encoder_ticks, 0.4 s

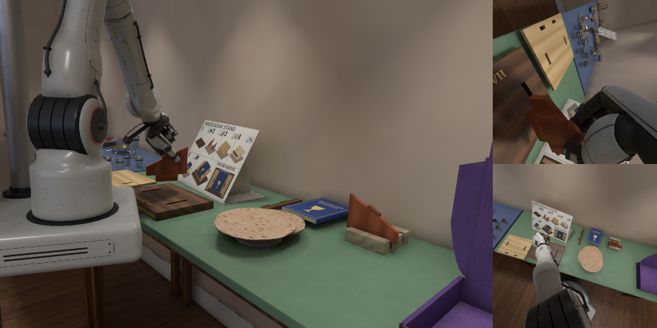R joints -66 14 129 13 -19 -58, 342 535 159, 65 16 -74, -25 97 -1, 6, tips 22 54 175, 34 82 177, 10 81 177, -14 61 80, -31 60 72. Torso joints 530. Base. Camera 148 -792 419, 33 92 -20, 94 -33 4
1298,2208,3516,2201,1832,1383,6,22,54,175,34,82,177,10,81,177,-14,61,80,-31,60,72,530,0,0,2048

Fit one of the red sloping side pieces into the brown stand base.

1257,2270,3462,2050,1839,1517,0,23,76,167,32,71,173,8,69,172,-14,61,79,-31,60,72,530,0,0,2048
